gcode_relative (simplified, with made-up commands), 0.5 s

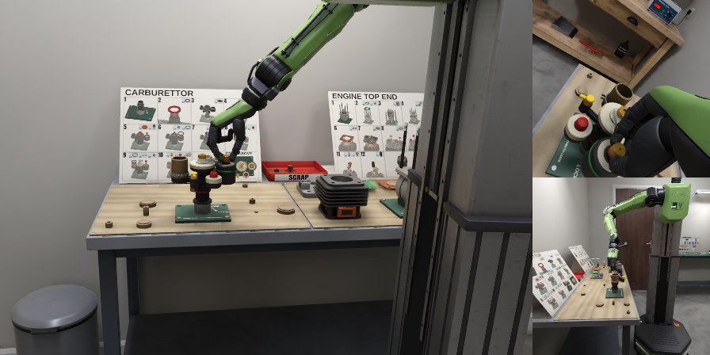R 289 -407 145, 0 0 -100, 100 -2 0, 8, tips 14 35 124, 24 60 125, 6 57 123, -10 40 63. Base. Camera 220 719 414, -2 -96 -27, -100 1 4

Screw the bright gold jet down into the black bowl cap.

G91 G1 X0.9 Y0.8 Z-0.8 A0.1 B-0.3 C-21.1 S0.0
M100 (thumb) 0.2 1.4 0.0
M100 (index) -0.1 -2.2 -0.4
M100 (ring) 0.0 0.6 -4.3
